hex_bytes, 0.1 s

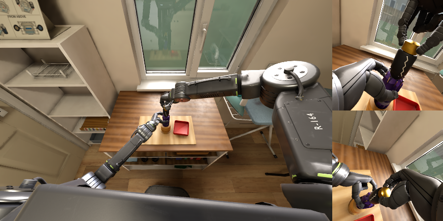R -1 497 410, 1 100 -1, -63 2 78, 22, tips 14 21 104, 20 55 105, 5 56 105, -8 34 52, -17 33 47. L -7 601 410, 79 50 35, 40 0 -92, 41, tips 12 -11 104, 20 -64 105, 5 -64 105, -8 -36 47, -18 -35 43. Base. Head 5 52. Camera 763, 0 79 61, 100 0 0

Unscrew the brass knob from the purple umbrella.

7FA80A7FC7FD7F5657E8B8008008008008008008008008008008008007FA8007F2800800800800800800AD9800800800800800800800800800800800800800800800800800800800800
